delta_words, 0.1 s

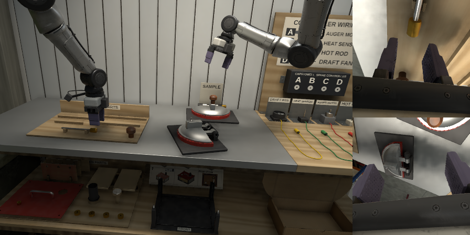R 197 145 1122, -26 96 -4, 87 25 42, 94. L -302 361 885, 0 100 0, 7 0 100, 40. Base. Camera 433, 2 35 94, 100 -5 0

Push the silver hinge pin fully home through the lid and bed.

R right 0 L left 7 down 29 away 1 tipaway 0 B500500500
